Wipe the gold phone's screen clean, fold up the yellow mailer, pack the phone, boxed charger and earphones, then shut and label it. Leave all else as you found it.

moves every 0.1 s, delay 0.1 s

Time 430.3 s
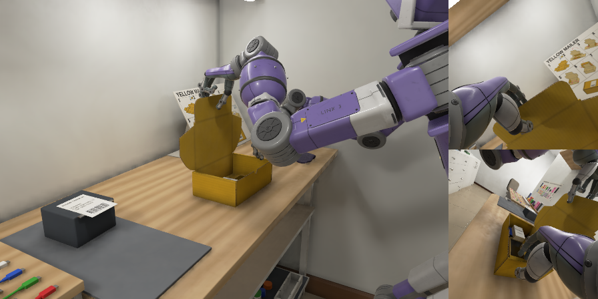C516 R536588529482598487423478440024t515527624i524567626m506566624r490540566e630571545 L494541515469593520579537450035t515479625i524428625m507428625r490460566e532549432

R501508501 L499500501
Rm500501502
Rm500501503 Lt500496499i500502500m500503500
Lt500493499i500504500m500505500
Li500504500m500505500
Rm500501503 Li500504500m500505500
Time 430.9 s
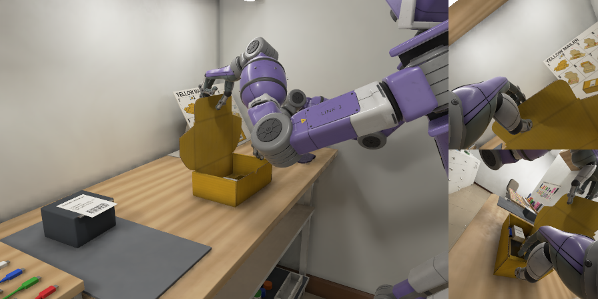C516 R536588529482597487423478440024t515527624i524567626m506566624r490540566e630571544 L494541515469593520579537450028t515474624i524431625m507432625r490460566e532549432

Lt500497500i500504500m500505500
Rm500502503 Li500504500m500505500
Lt499498500i500504500m500505500
Rm501502504 Lt499497500i500504500m500505500
Li500504500m500505500
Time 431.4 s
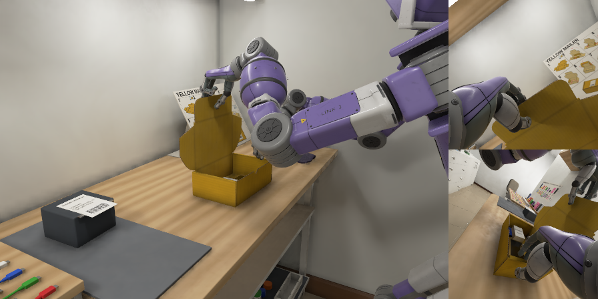C516 R536588529482597487423478440024t515527624i524567626m506566625r490540566e630571544 L494541515469593520579537450017t515470624i524437625m507439625r490460566e532549432

Rm500502503 Lt500497500i500504500m500505500
Lt500497500i500504500m500506500
Lt500497500i500504500m500506499
Rm500503502 Lt500496500i500505500m500505499
Lt500496500i500505500m500503500
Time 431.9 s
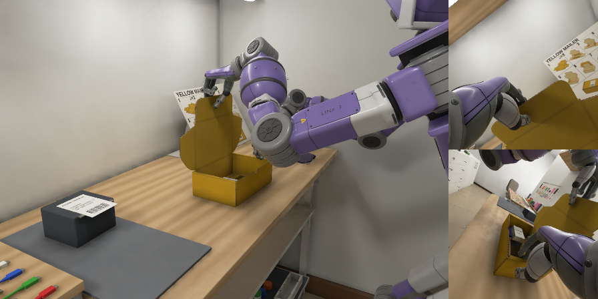C516 R536588529482597487423477440024t515527624i524567626m506566626r490540566e630571545 L494541515469593520579537450005t515466624i524443625m507448625r490460566e532549432

Lt500501500i500505500m499500500
Lt501494498i499503499m499504498r500500499
Lt502480492i498508496m499511494r500500497
Lt504466484i496514493m499517490
Lt505464480i496516491m498518488r500500497
